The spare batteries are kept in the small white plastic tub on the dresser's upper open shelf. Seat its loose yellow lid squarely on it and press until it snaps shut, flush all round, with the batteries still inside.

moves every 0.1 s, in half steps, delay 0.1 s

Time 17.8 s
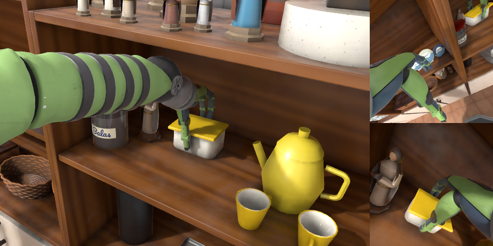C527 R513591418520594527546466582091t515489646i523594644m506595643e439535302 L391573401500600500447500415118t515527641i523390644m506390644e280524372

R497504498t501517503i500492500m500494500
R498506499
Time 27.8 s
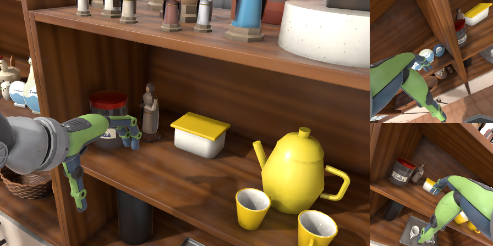C527 R471584362522590536548457576118t515473641i523608644m506608644e396532245 L391573401500600500447500415118t515527641i523390644m506390644e281524373

hold
R498500499
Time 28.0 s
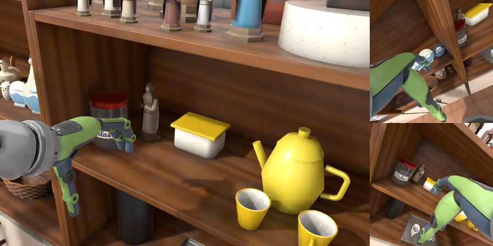C527 R469584361522591536548458577118t515474641i523608644m506608644e393534242 L391573400500600500447500415118t515527641i523390644m506390644e281524373

hold
hold
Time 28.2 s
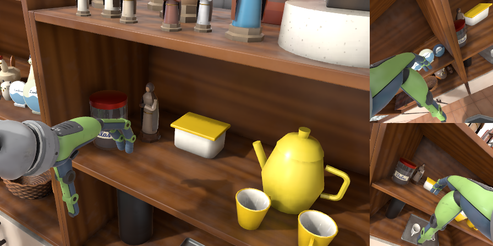C527 R470584361522591536548458577118t515474641i523608644m506608644e393534242 L391573401500600500447500415118t515527641i523390644m506390644e281524373

hold
hold
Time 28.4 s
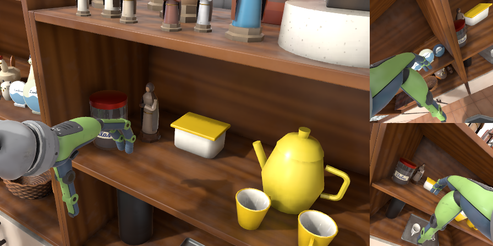C527 R470584361522591536548458577118t515474641i523608644m506608644e393534242 L391573401500600500447500415118t515527641i523390644m506390644e281524373

hold
hold
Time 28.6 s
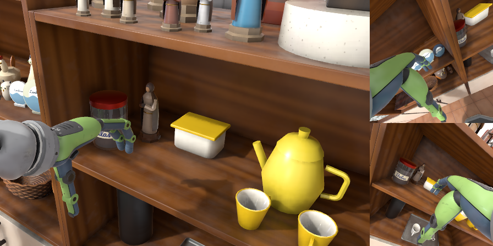C527 R470584361522591536548458577118t515474641i523608644m506608644e393534242 L391573401500600500447500415118t515527641i523390644m506390644e281524373

hold
hold
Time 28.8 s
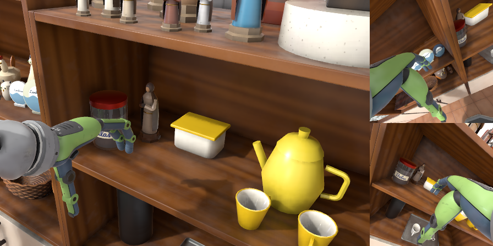C527 R470584361522591536548458577118t515474641i523608644m506608644e393534242 L391573401500600500447500415118t515527641i523390644m506390644e281524373

done
